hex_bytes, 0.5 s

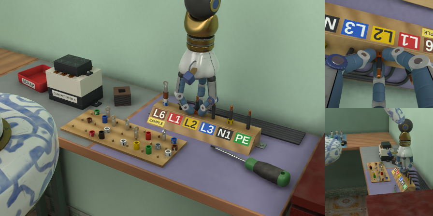R 84 478 870, 0 100 -1, -67 0 75, 12, tips 0 -14 147, 12 7 147, -12 7 146. Base. Camera 1243, 0 48 88, 100 -1 0

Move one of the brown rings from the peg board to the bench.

7FF80071F800800800E1A8007E78028128067FC7ED80F809800800800
